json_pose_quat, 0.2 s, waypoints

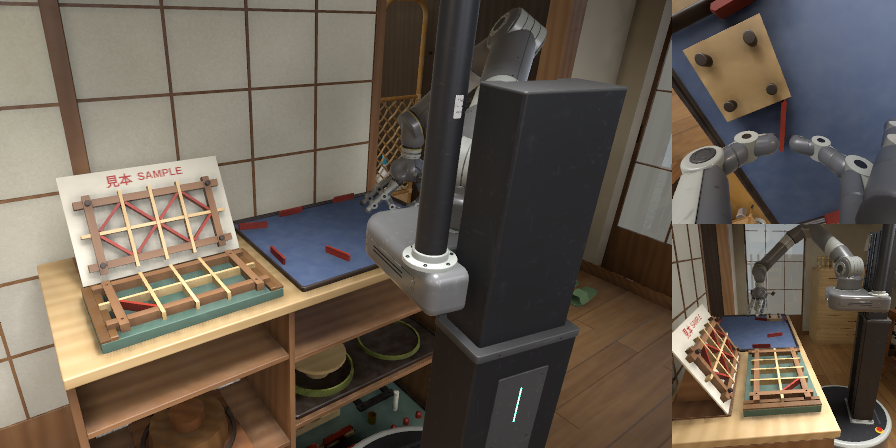R 574 -174 855, 1 4 -100, 22 97 4, 12, tips 0 -19 157, 30 125 157, 0 17 160, -30 125 156. Base. Camera -650 575 1432, 84 -36 -41, -38 -93 3
{"arm": {"position": [0.574, -0.174, 0.855], "rotation": [0.001, 0.112, 0.994, 0.018], "gripper": 0.012, "thumb": [0.000, -0.019, 0.157], "index": [0.030, 0.125, 0.157], "middle": [0.000, 0.017, 0.160], "ring": [-0.030, 0.125, 0.156]}, "base": [0.000, 0.000, 0.000]}

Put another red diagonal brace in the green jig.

{"arm": {"position": [0.575, -0.173, 0.845], "thumb": [0.000, -0.019, 0.158]}}
